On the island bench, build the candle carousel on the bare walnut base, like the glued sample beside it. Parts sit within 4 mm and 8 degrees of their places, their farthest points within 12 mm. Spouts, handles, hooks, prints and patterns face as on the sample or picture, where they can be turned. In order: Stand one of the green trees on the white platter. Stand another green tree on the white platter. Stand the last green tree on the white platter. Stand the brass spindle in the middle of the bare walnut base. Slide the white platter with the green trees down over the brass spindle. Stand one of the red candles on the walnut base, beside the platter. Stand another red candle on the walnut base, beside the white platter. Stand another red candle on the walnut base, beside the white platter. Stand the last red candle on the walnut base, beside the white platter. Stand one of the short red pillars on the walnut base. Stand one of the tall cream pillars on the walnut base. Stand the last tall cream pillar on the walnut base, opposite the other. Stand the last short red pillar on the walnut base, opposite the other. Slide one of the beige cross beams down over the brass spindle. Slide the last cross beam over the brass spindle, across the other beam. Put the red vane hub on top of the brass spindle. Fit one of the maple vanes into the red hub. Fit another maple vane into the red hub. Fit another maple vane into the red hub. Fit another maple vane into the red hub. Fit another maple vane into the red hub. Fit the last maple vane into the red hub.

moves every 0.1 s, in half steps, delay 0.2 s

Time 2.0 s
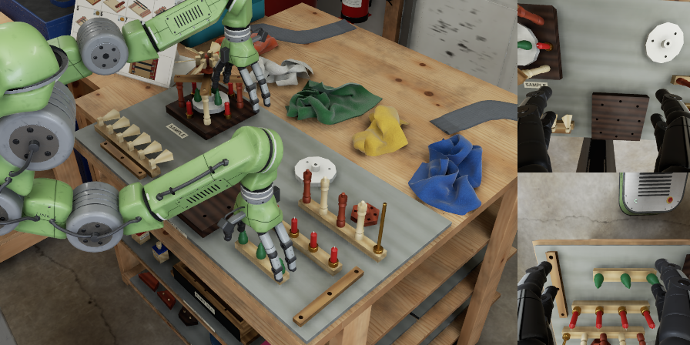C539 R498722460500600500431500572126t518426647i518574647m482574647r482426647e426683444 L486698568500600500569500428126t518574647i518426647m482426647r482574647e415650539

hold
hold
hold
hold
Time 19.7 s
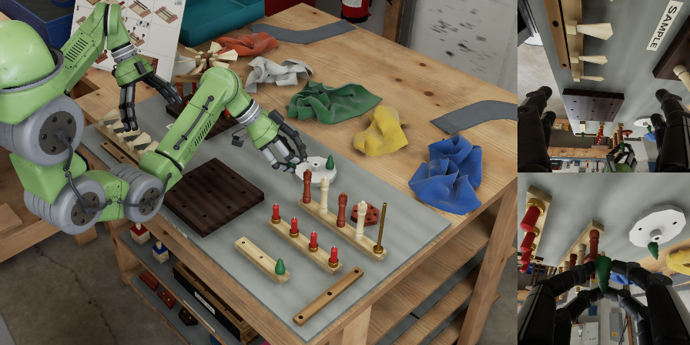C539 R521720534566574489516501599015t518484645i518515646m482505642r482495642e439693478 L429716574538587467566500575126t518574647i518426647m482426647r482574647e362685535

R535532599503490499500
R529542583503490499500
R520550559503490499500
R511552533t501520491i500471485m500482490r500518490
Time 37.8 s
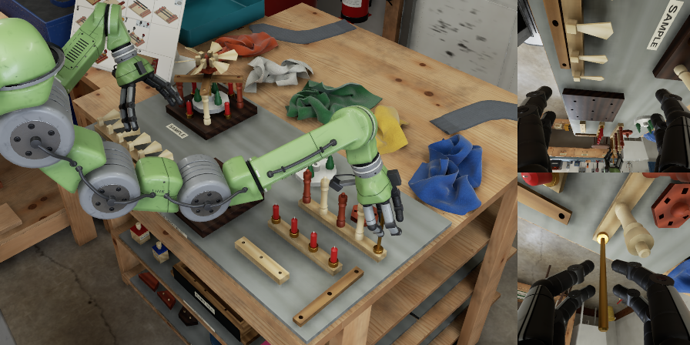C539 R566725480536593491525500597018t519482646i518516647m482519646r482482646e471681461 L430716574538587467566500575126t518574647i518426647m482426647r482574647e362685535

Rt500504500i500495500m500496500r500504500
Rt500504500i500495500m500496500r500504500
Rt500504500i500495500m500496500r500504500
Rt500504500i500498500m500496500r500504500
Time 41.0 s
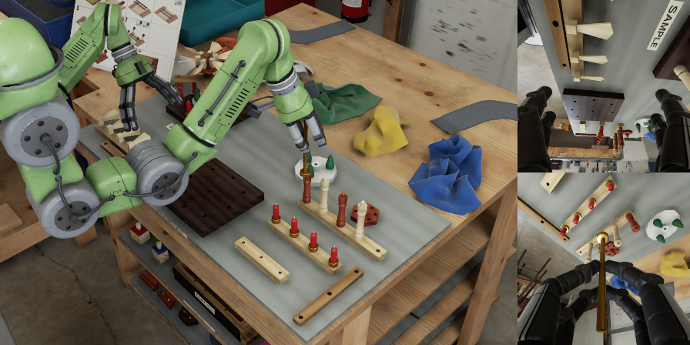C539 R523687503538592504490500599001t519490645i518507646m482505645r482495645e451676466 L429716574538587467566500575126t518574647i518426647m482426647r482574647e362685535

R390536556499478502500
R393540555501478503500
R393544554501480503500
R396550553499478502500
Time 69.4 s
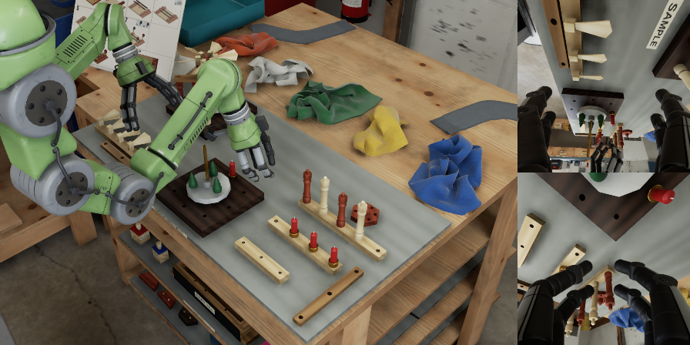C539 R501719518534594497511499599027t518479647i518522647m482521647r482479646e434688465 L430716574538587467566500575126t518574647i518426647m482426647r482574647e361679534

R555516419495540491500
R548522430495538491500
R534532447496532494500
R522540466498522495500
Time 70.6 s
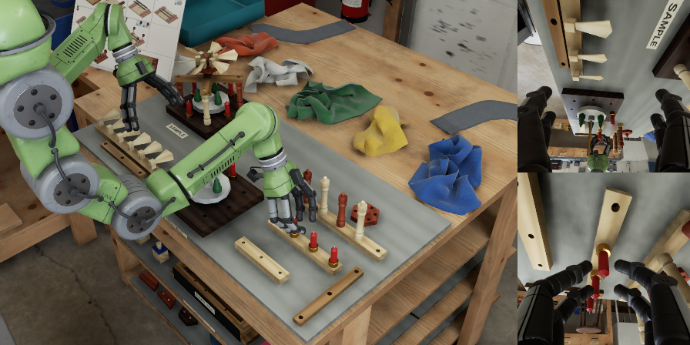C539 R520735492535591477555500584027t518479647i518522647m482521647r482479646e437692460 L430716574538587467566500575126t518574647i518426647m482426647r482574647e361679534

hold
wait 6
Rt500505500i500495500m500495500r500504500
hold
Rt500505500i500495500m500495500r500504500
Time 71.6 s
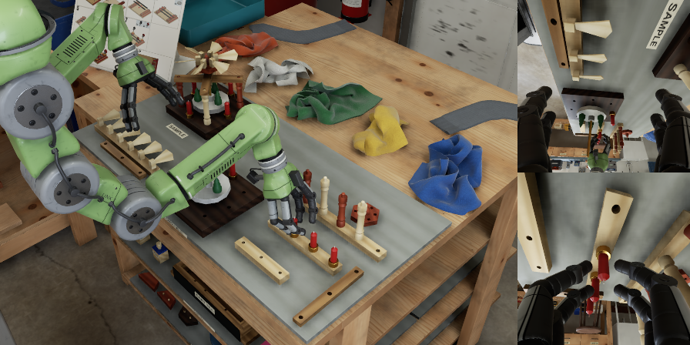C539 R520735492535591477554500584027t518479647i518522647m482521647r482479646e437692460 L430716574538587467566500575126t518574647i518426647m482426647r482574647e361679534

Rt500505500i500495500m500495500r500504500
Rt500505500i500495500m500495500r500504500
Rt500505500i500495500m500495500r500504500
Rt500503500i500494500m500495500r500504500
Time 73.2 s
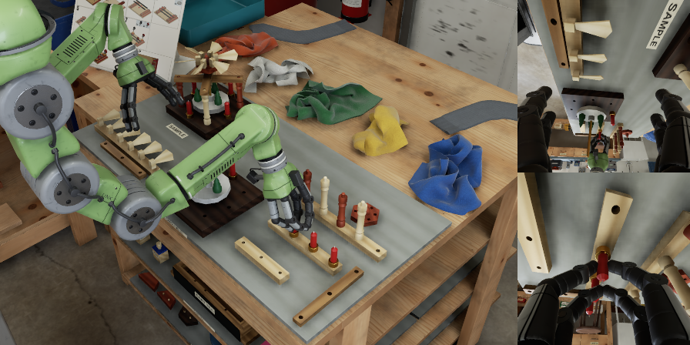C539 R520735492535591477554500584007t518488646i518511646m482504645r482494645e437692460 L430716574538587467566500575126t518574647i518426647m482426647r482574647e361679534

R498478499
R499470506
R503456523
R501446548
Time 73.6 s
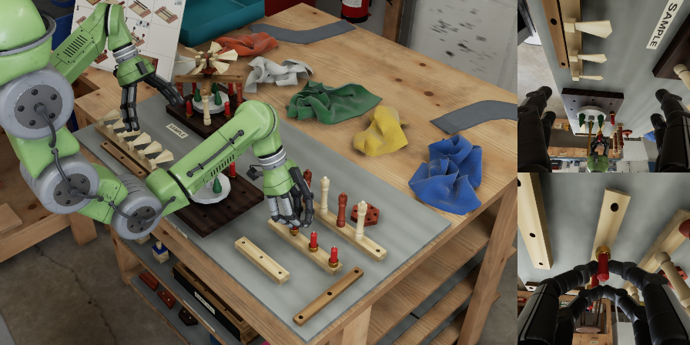C539 R519732492535591477554500584007t518488646i518511646m482504645r482494645e438691460 L430716574538587467566500575126t518574647i518426647m482426647r482574647e361679534

R492446573
R479448591
R464452598
R448456597
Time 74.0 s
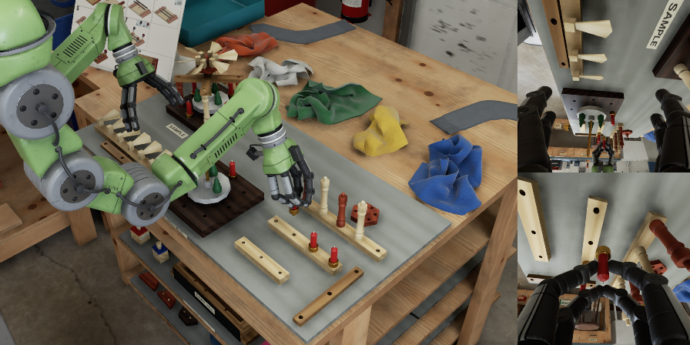C539 R519723501535591477554500584007t518488646i518511646m482504645r482494645e442687466 L430716574538587467566500575126t518574647i518426647m482426647r482574647e361679534

R436462592
R424468584500498500500
R414474576
R407480568
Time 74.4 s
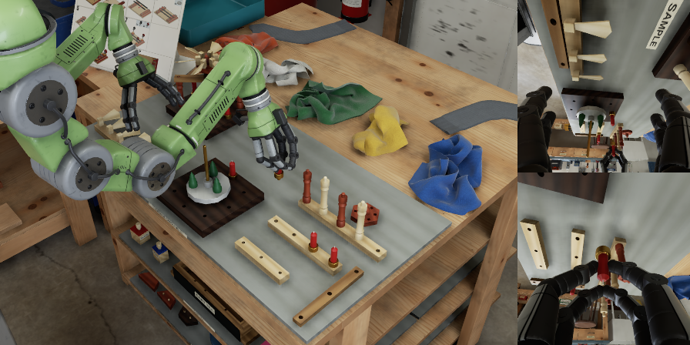C539 R508713524536591477554500584007t518488646i518511646m482504645r482494645e441680480 L430716574538587467566500575126t518574647i518426647m482426647r482574647e361679534

R400488559
R394496547
R392504538
R390516526502498501500
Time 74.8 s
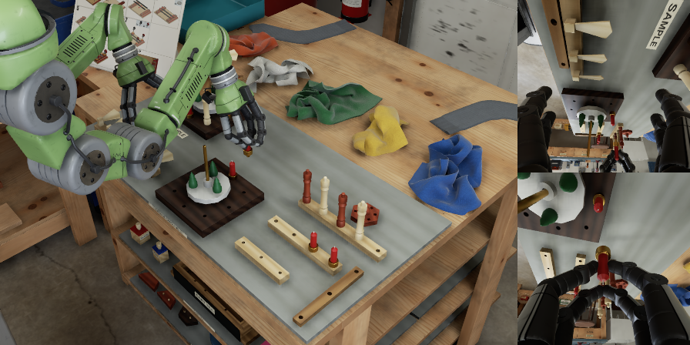C539 R491710536536590477554500584007t518488646i518511646m482504645r482494645e435677485 L430716574538587467566500575126t518574647i518426647m482426647r482574647e361679534

R393530514
R407544503
R426552494
R450556489
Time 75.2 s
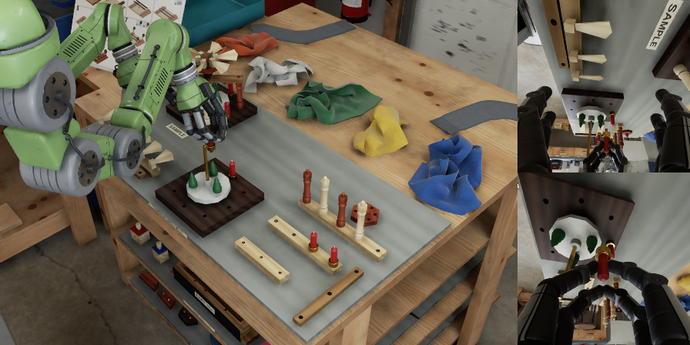C539 R468713543537590478553499585007t518488646i518511646m482504645r482494645e426679485 L430716574538587467566500575126t518574647i518426647m482426647r482574647e361679534

R474554491
R487544494
R495530496
R499516497
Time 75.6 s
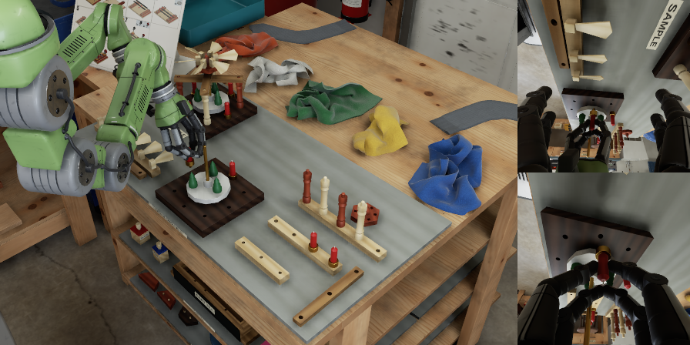C539 R457726542536590478553500585007t518488646i518511646m482504645r482494645e421686481 L430716574538587467566500575126t518574647i518426647m482426647r482574647e361679534

hold
hold
hold
hold
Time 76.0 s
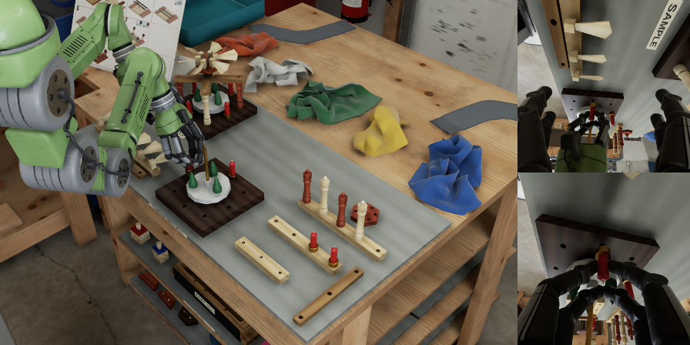C539 R456729542536591478553500585007t518488646i518511646m482504645r482494645e421687481 L430716574538587467566500575126t518574647i518426647m482426647r482574647e361679534

hold
R502498496
hold
R500498496
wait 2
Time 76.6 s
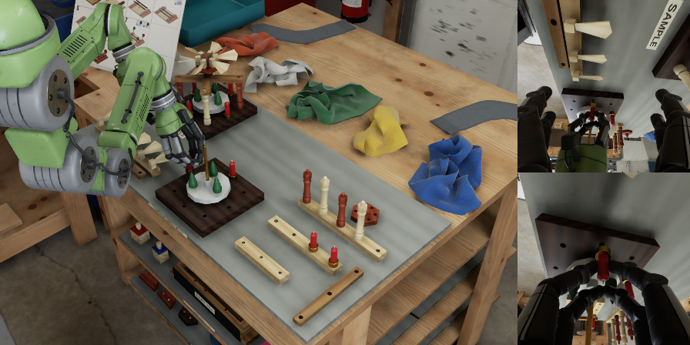C539 R456729541536591478553500585007t518488646i518511646m482504645r482494645e421687480 L430716574538587467566500575126t518574647i518426647m482426647r482574647e361679534

hold
R500500496
R500504496497500501500
R500506496
R499506497
R499508497
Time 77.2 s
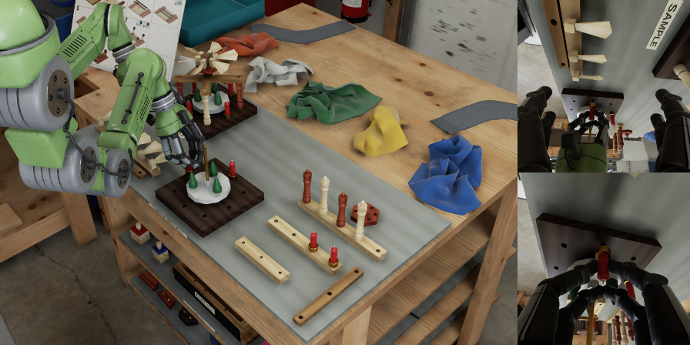C539 R456730541536591477553501585007t518488646i518511646m482504645r482494645e421687480 L430716574538587467566500575126t518574647i518426647m482426647r482574647e361679534

R499508497
R501508498
R499510497
R500512496
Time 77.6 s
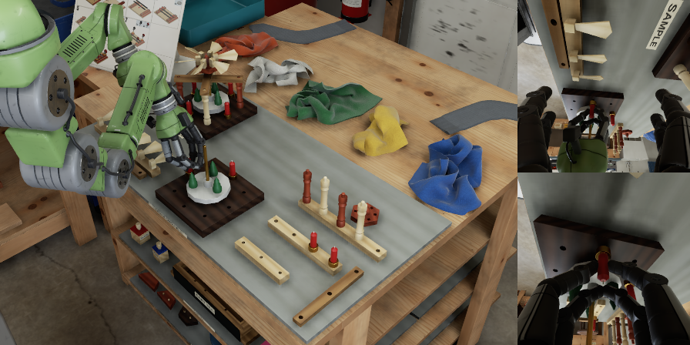C539 R456732541536591477553501585007t518488645i518511646m482504645r482494645e421688480 L430716574538587467566500575126t518574647i518426647m482426647r482574647e361679534

R500512496
R500514496
R500514496
R501514494
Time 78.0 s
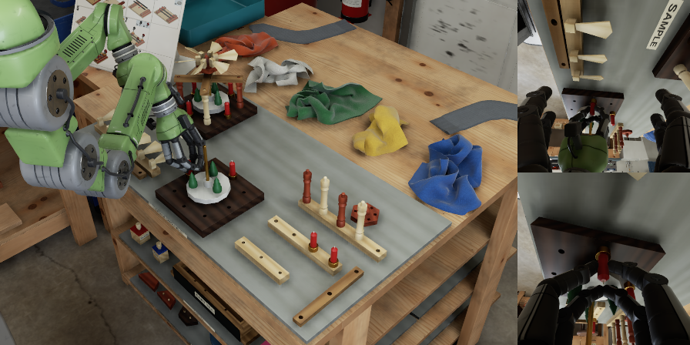C539 R456733541536591477553501585007t518488645i518511646m482504645r482494645e421688480 L430716574538587467566500575126t518574647i518426647m482426647r482574647e361679534

R501516494
R500516496
hold
hold
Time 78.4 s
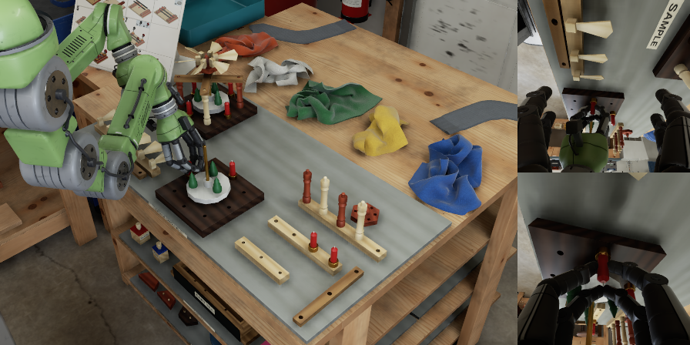C539 R456734541536591478553500585007t518488645i518511645m482504645r482494645e421688480 L430716573538587467566500575126t518574647i518426647m482426647r482574647e362679534

R500508496t501513495i500481492m500481490r500519491
R499500497500500500500t500501500i500500501m500499500r500501500
R499500497t500499500i500501500m500501500r500499500
R499500497t500499500i500501500m500501500r500499500
R499496497t500499499i500502499m500501499r500499499
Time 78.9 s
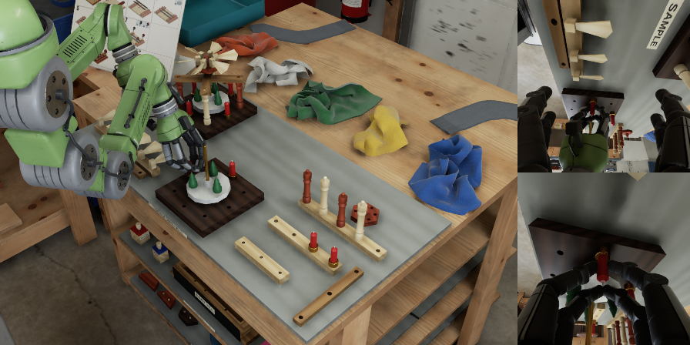C539 R456734541535591478553500585010t518486646i518512646m482505646r482493646e421688480 L430717574538587467566500575126t518574647i518426647m482426647r482574647e362679534

R499486497t500498499i500502499m500502499r500498499
R499468497t500492500i500509500m500512500r500489500
R499452497t501491501i500508501m500514501r500488501
R500438496t501494501i500506501m500513501
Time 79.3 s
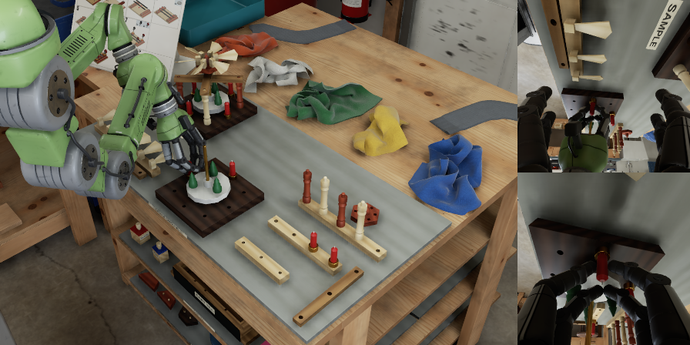C539 R456733541535591478553500585013t518484646i518514645m482507646r482491646e421688480 L430716574538587467566500575126t518574647i518426647m482426647r482574647e361679534

R503428493t501500500
R511418490502500501500t500502500i500501501r500497500
R516412483501500503500
R530410472501500503500
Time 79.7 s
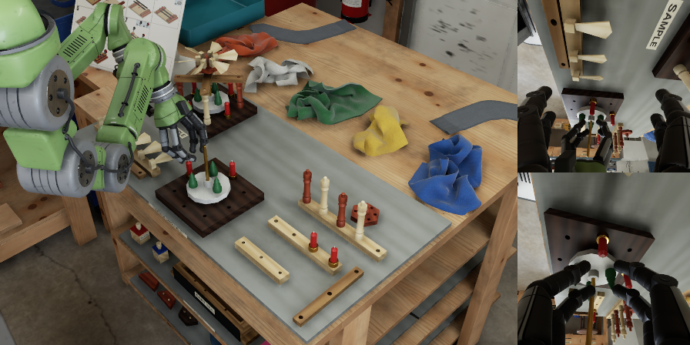C539 R457719541535591478553500585027t519477646i518521646m482521647r482480646e421680481 L430716574538587467566500575126t518574647i518426647m482426647r482574647e361679534

R550410456503500503500
R570426441503500503500
R583448430503500503500
R590474424503498503500
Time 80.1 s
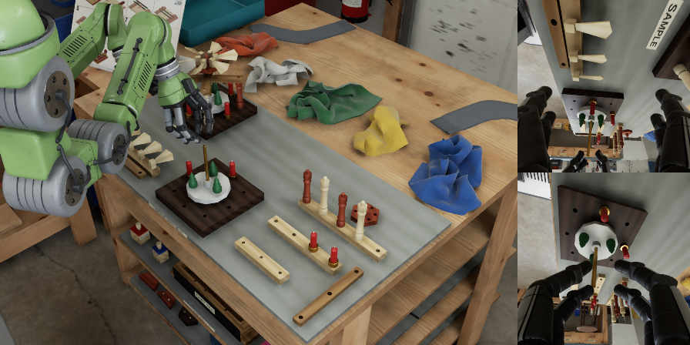C539 R465702534533592480552500585027t518478646i518522647m482521647r482478646e424666475 L430716574538586467566500575126t518574647i518426647m482426647r482574647e361679534

R594492421503498503500
R594508421501500503500
R594518421501500503500
R591526422501498503500
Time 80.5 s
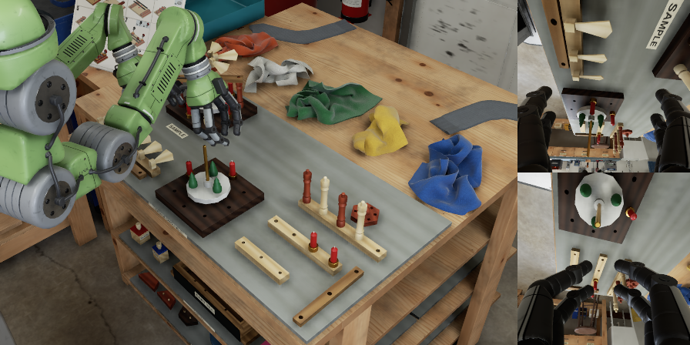C539 R481697521530594482551500586027t518478646i518522647m482521647r482478646e428667469 L430716574538587467566500575126t518574647i518426647m482426647r482574647e361679534

R588532423503498503500
R588538423503500503500
R588544425501500503500
R584550428501500503500
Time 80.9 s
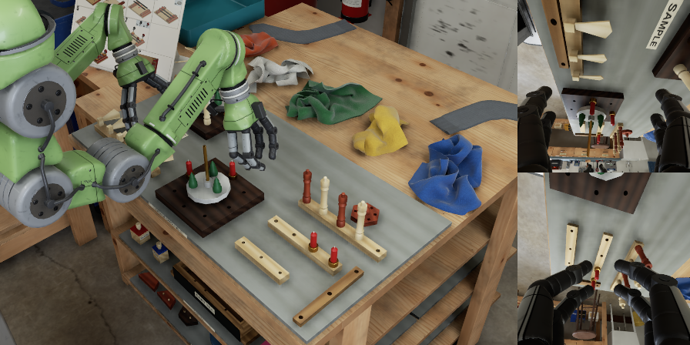C539 R500702505527595484551500586027t518478646i518522647m482521647r482478646e435673464 L430716574538587467566500575126t518574647i518426647m482426647r482574647e361679534

R582554429503498503500
R577556435
R566560444504498502500
R549560458
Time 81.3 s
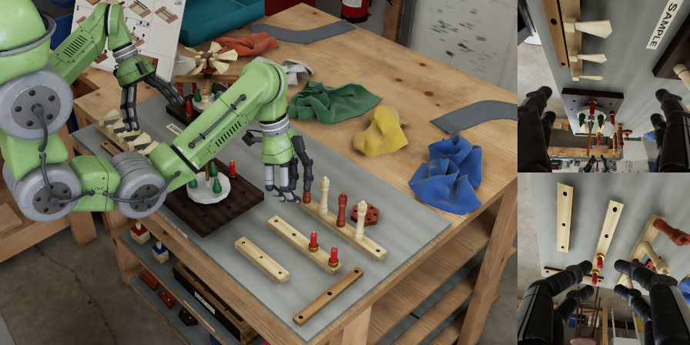C539 R518713490524596485550501586027t518479646i518522647m482521647r482478646e443679460 L430716574538587467566500575126t518574647i518426647m482426647r482574647e361679534

R532560472
R515554485
R504546495500500500500
R497534501
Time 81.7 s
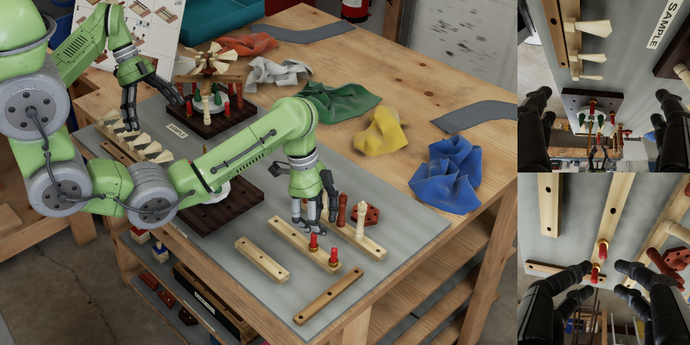C539 R530727481522597487550500587027t518479646i518522647m482521647r482478646e448683457 L430716574538587467566500575126t518574647i518426647m482426647r482574647e361679534

R497526501
R497520501501500498500
R498514499
R496508498
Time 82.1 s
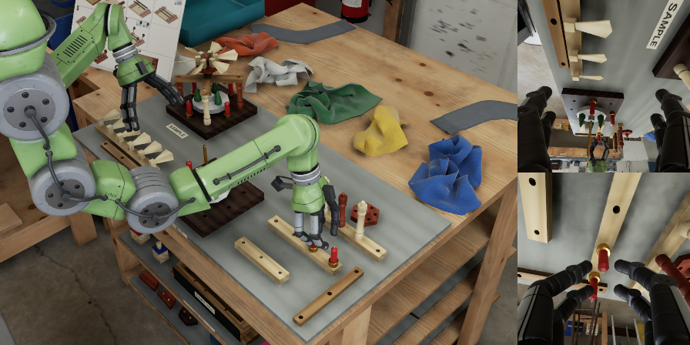C539 R531734480522597487550501587027t518479646i518522647m482521647r482478646e447684457 L430716574538587467566500575126t518574647i518426647m482426647r482574647e361679534

R498502499
hold
hold
hold
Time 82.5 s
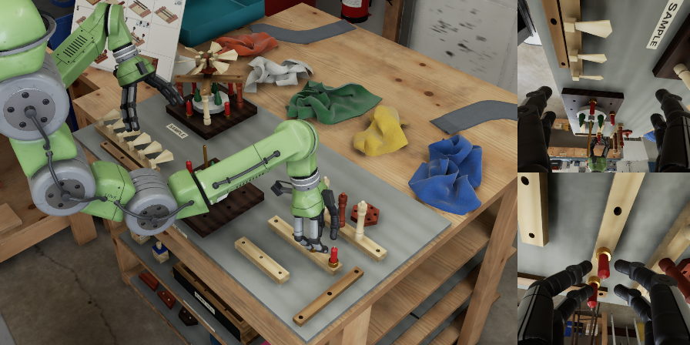C539 R531736480523597487550500587027t518479646i518522647m482521647r482478646e447685456 L430716574538587467566500575126t518574647i518426647m482426647r482574647e361679534

hold
hold
R496498500
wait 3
Rt500504500i500495500m500495500r500505500
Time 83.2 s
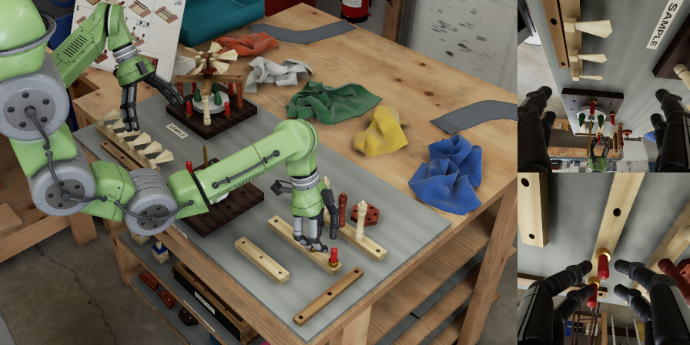C539 R530736481523597487550500587027t518479646i518522647m482521647r482478646e447685456 L430716574538587467566500575126t518574647i518426647m482426647r482574647e361679534

hold
Rt500504500i500494500m500495500
Rt500504500i500494500m500495500r500505500
Rt500504500i500494500m500495500r500505500
Rt500504500i500494500m500495500
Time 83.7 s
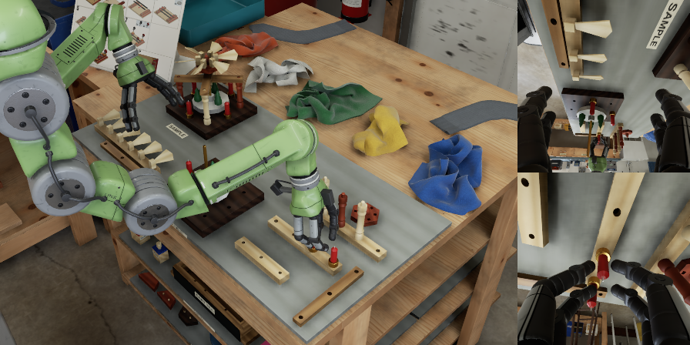C539 R530736481523597487550500587017t518483646i518516647m482516647r482483646e447685457 L430716574538587467566500575126t518574647i518426647m482426647r482574647e361679534

Rt500504500i500494500m500495500r500505500
Rt500499500i500499499m500495500r500505500
Rt500499500m500495500r500505500
Rm500495500r500505500
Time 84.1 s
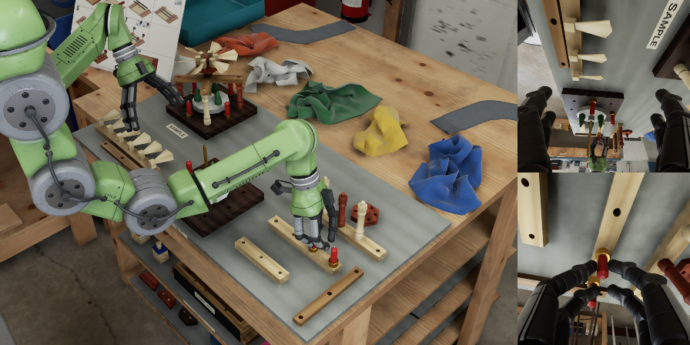C539 R530736481523597487550500587011t518486647i518513648m482511647r482488647e447685456 L430716574538587467566500575126t518574647i518426647m482426647r482574647e361679534

Rm500495500r500505500
Rt500505498i500493497m500494497r500506497
Rt500515493i500479490m500480489r500519489
Rt500524488i500467481m500469479r500530480
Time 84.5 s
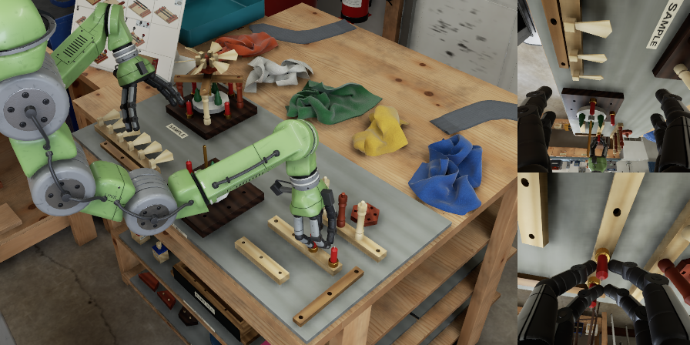C539 R530736481523597487550500587013t518484647i518513647m482507647r482493647e447685456 L430716574538587467566500575126t518574647i518426647m482426647r482574647e361679534

R498496499t500526486i500465478m500466476r500533477
R498490499
R498482499
R498476499
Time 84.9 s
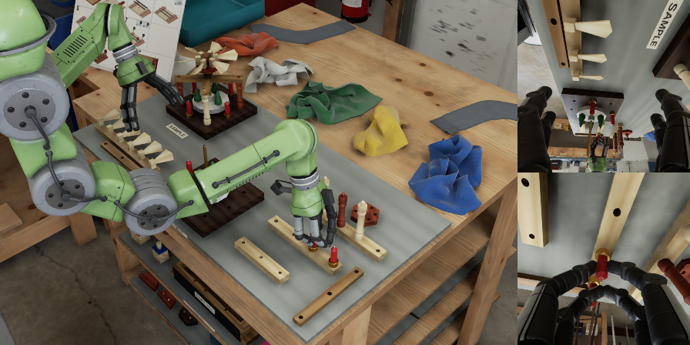C539 R530735481523597487550500587007t518487646i518510645m482504645r482495645e447685457 L430716574538587467566500575126t518574647i518426647m482426647r482574647e361679534

R489470506
R473458517500498500500
R448456534500496500500
R423462551500494500500
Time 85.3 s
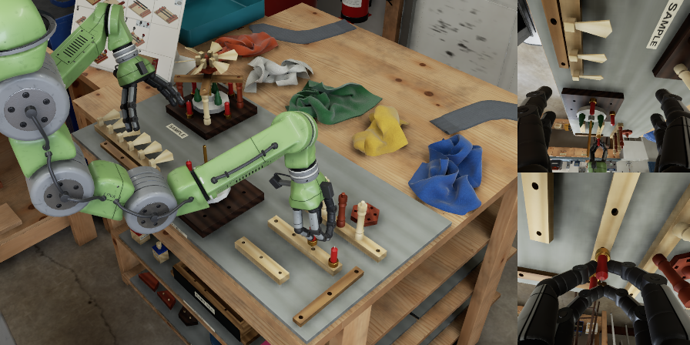C539 R528729482523597487549500587007t518487646i518510645m482504645r482495645e446684457 L430716574538587467566500575126t518574647i518426647m482426647r482574647e361679534

R404476565499492502500
R397486570499492502500
R394494571500492500500
R394500571500492500500
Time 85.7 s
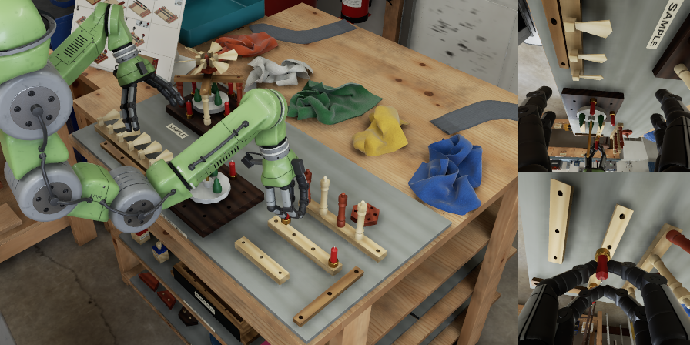C539 R513724493524596488545500589007t518487646i518510645m482504645r482495645e439685458 L430716574538587467566500575126t518574647i518426647m482426647r482574647e361679534

R404504565499492502500
R413508558501492503500
R429514547501494503500
R445522535501496503500
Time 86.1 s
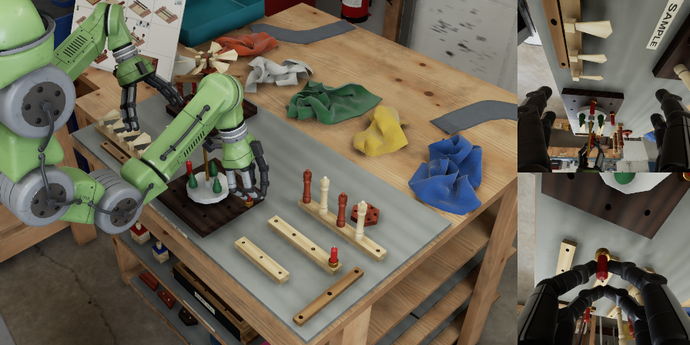C539 R493724507524596489540500592007t518487646i518510645m482504645r482495645e429686458 L430716574538587467566500575126t518574647i518426647m482426647r482574647e362679534

R467526520500496500500
R485522509
R496514500
R498506499
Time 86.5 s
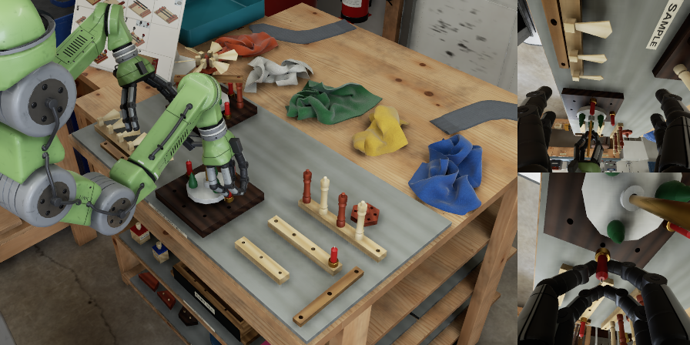C539 R483729513525596490537500593007t518487646i518510645m482504645r482495645e426688458 L430716574538587467566500575126t518574647i518426647m482426647r482574647e362679534

R499500497502500501500
hold
hold
hold
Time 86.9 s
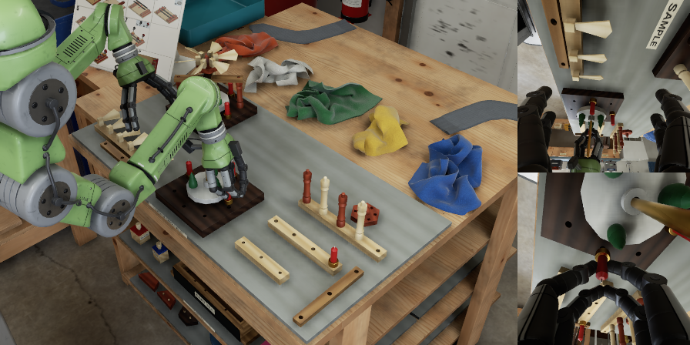C539 R483730513524596490537500593007t518487646i518510645m482504645r482495645e425689458 L430716574538587467566500575126t518574647i518426647m482426647r482574647e361679534

hold
R501500498
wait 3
R498500499498500499500
R498502499496500500500
R498504499496500500500
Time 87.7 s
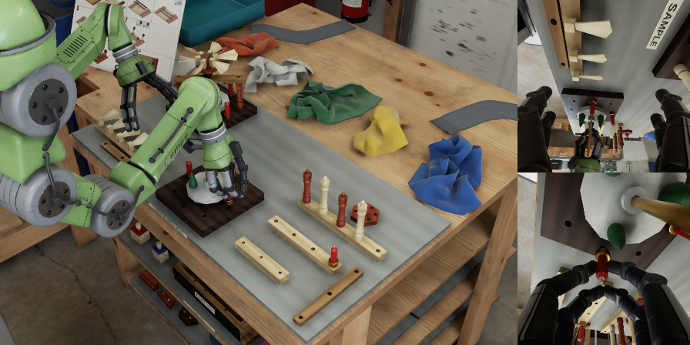C539 R483730513524596490537500593007t518487646i518510645m482504645r482495645e425689458 L430716574538587467566500575126t518574647i518426647m482426647r482574647e361679534

R498506499
R498508499498500499500
R498508499
R498510499
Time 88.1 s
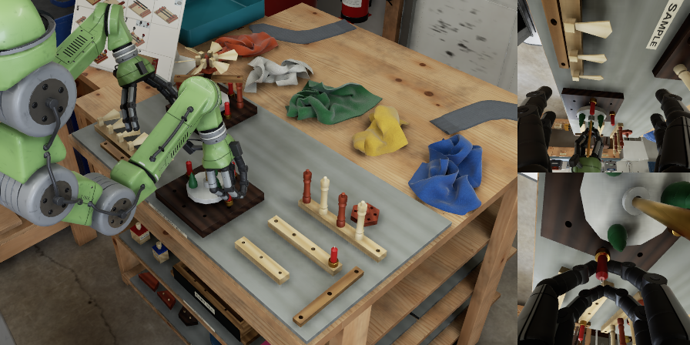C539 R483731513524596488537502593007t518487646i518510645m482504645r482495645e426689459 L430716574538587467566500575126t518574647i518426647m482426647r482574647e361679534

R499510497
R499510497
R499512497
R499514497
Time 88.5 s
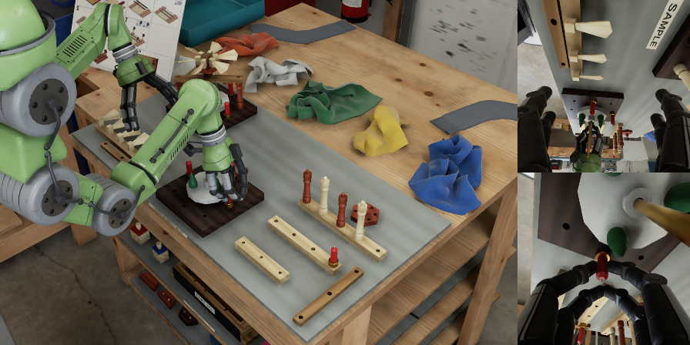C539 R483733514525596487537503593007t518487646i518510645m482504645r482495645e426689459 L430716574538587467566500575126t518574647i518426647m482426647r482574647e361679534

R499514497
R499514497
R499516497
R499516497
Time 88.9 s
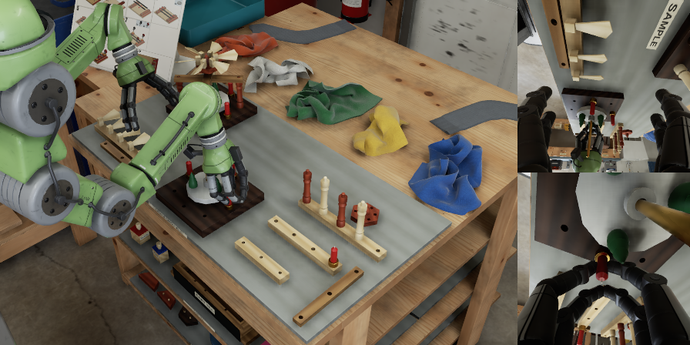C539 R483735514525596488537502593007t518487646i518510645m482504645r482495645e425690459 L430716574538587467566500575126t518574647i518426647m482426647r482574647e362679534

R499516497
hold
hold
R499508497t500513494i500482491m500482490r500518490
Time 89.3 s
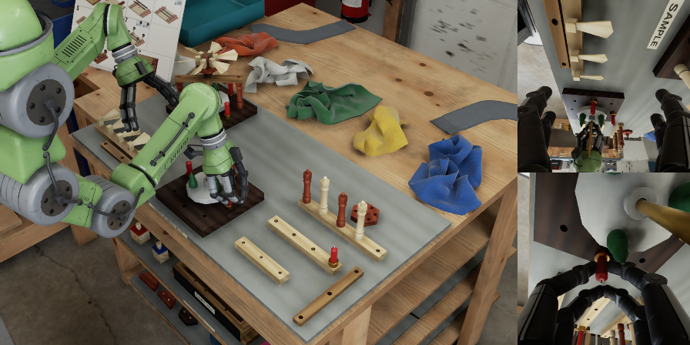C539 R483735514525596488537502593007t518487645i518510645m482504645r482495645e426690459 L430716574538587467566500575126t518574647i518426647m482426647r482574647e362679534

R497500497500500500500t500501500i500500501m500499500r500501500
R499500497t500499500i500501500m500501500r500499500
R499500497t500499500i500501500m500501500r500499500
R499494497t500499499i500501499m500501499r500499499
R496486498t500498500i500502500m500502500r500498500
